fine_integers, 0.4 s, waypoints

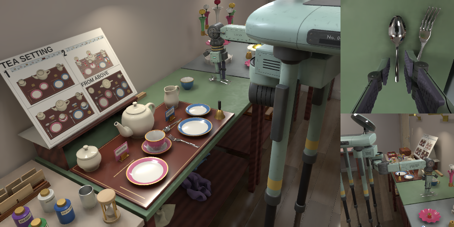R 678 -318 34, -8 -1 -100, 18 -98 0, 24. Base. Camera -219 843 643, 66 -57 -49, -69 -72 -9
67793,-31763,3386,31191,2840,-1311,2400,0,0,0

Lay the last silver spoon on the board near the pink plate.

67698,-31729,1806,31169,2919,-1330,2401,15,3,1
